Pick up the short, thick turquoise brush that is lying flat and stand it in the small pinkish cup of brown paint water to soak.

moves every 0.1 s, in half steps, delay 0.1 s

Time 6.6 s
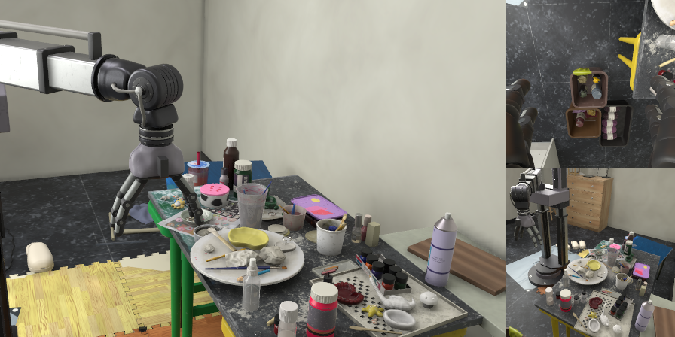C521 R462615494500600500591500541126t518426647i518574647m482574647r482426647e440553506

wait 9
R504500502499502502500
R524500515497512507500t500506500i500494500m500494500r500506500
R550500531492526512500t500512500i500489500m500489500r500511500
R572498550486538516500t500511500i500489500m500489500r500511500
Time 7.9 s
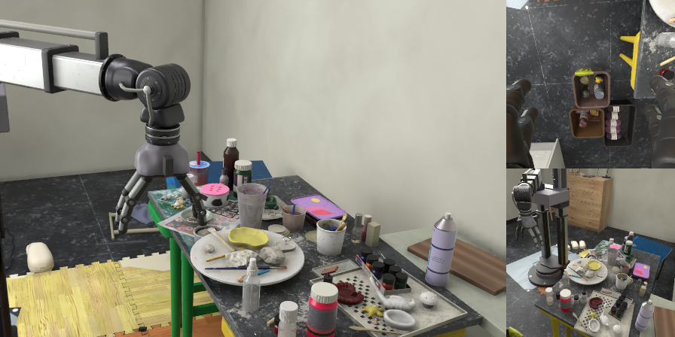C521 R467615497495600498595505532120t518432647i518568647m482568647r482432647e447553509

R584494562481546518500t500509499i500490499m500490499r500511499
R592492572477550518500t500506500i500489500m500489500r500511500
R592490574476548515500t500505500i500489500m500489500r500511500
R585486578473546512500t500506500i500488500m500488500r500512500
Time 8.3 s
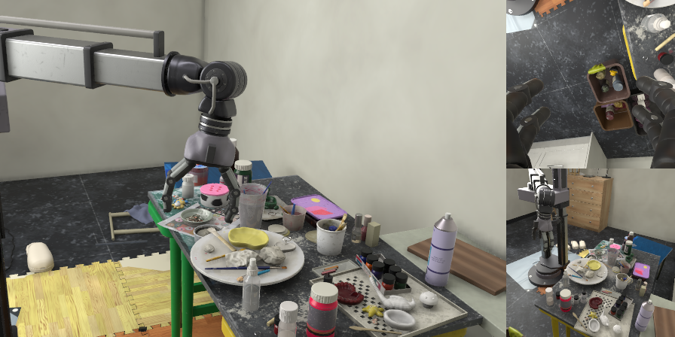C521 R484613511481597486598519497096t518442647i518554647m482554647r482446647e472553526

R582484581470546508500t500507500i500489498m500489498r500511498
R579484584467544505500t500508500i500489494m500489494r500511494
R576482585468542503500t500508500i500488488m500488488r500512488
R567482581470536499500t500508499i500487486m500487486r500513486
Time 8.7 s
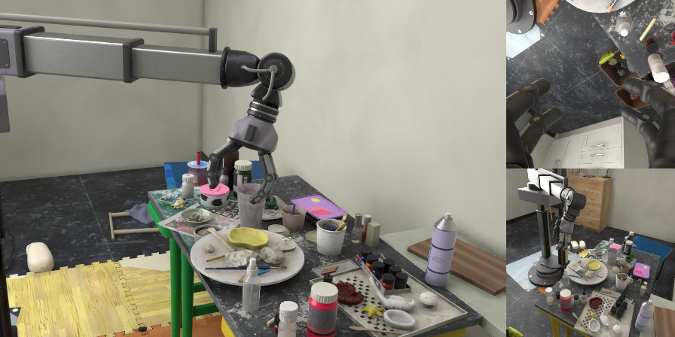C521 R500609528470591473591519463072t518451647i518539641m482539641r482461641e494553548

R558484575472532498500t500509494i500489489m500489489r500511489
R545486562477526496500t500509491i500489494m500489494r500510494
R532490545484518497500t500510488i500490498m500490498r500510498
R517494525490510498500t500511489i500488500m500488500r500512500
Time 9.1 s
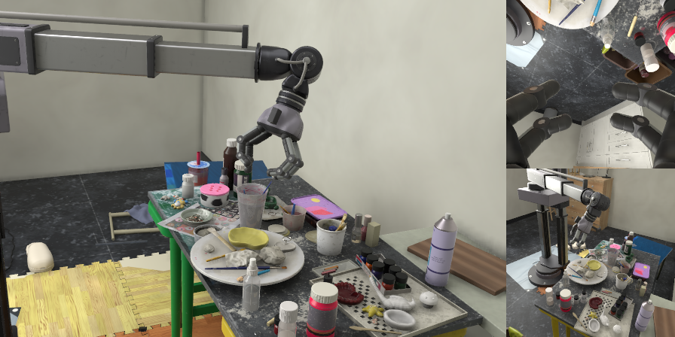C521 R510606540465586463582509444046t518463638i518526630m482526630r482474630e506553564

Rt500510492i500488500m500488500r500512500
Rt500508496i500495500m500495500r500505500
Rt500508499i500495500m500495500r500505500
Rt500510500m500498500
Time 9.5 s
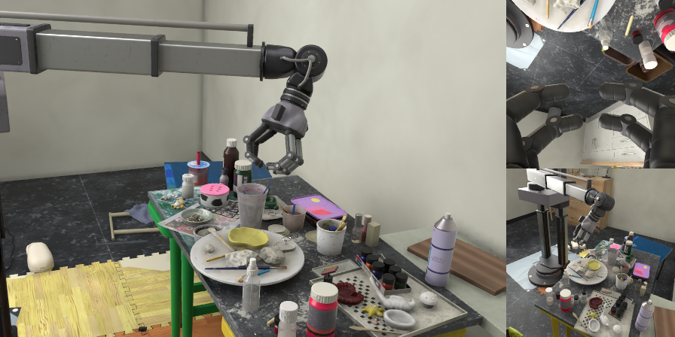C521 R510606542465586463581508442025t518475630i518516631m482516631r482484631e507553566

Rt500506500i500499500m500499500r500501500
Rt500505498i500491496m500491496r500509496
Rt500502500i500499500m500499500r500501500
R500502500t500502500i500498499m500498499r500502499
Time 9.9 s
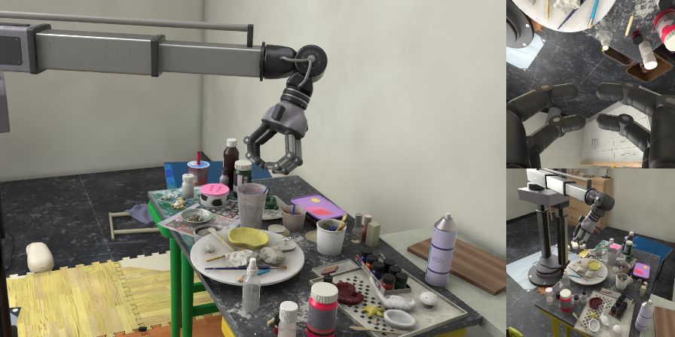C521 R510606542465586463581508442012t518482629i518510629m482510629r482490629e507553566

R500510500t500508497i500492496m500492496r500508496e503510499
R500520500t500503500i500503501m500503501r500497501e503522499
R502532501m500504502r500496502e503532499
R500544500e501540498
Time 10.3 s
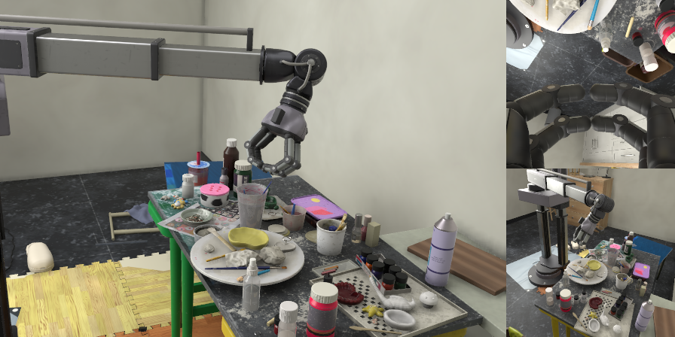C521 R511610542465586463581508442008t518487629i518511629m482511629r482489629e507557566

R500554500t500499501e497546497
R500560500e494546493
R500558500e497546497
R500554500e499546497
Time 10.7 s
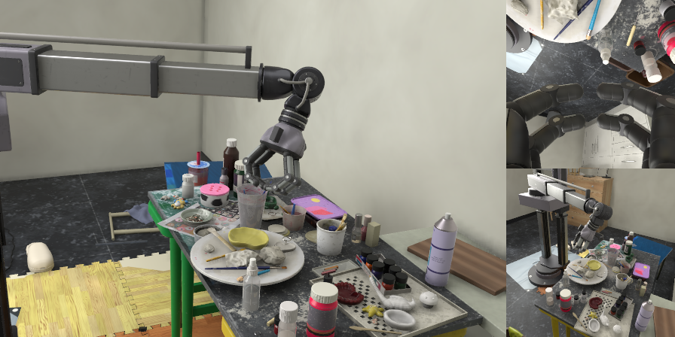C521 R511620542466587464581508442012t518486630i518514630m482514631r482486631e506567565

R500556500e501546498
R500556500e501546498
R500556500e500546500
R502554501e502546501
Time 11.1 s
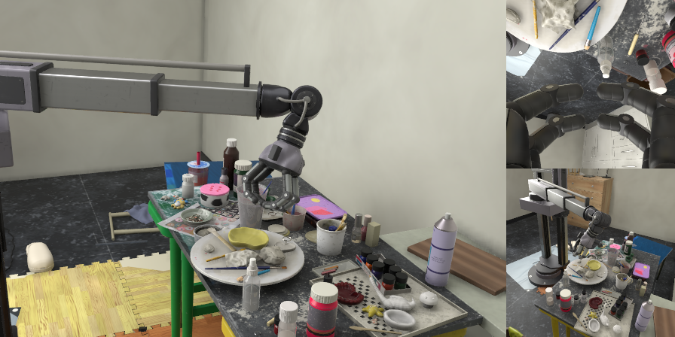C521 R510630542466587464581508443012t518486630i518514630m482514631r482486631e506577565

R502556501e500546500
R500554500e500546500
R498556499e498546499
R500556500e498546499
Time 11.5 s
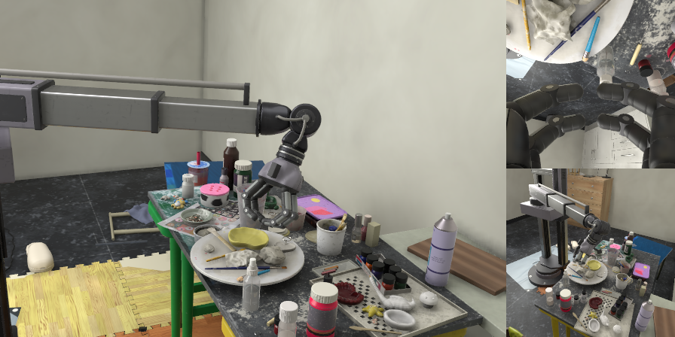C521 R511640542466587464581508443012t518486630i518514630m482514631r482486631e506587565

R500554500e500546500
R500554500e500546500
R500554500e500546500
R500552500e500546500
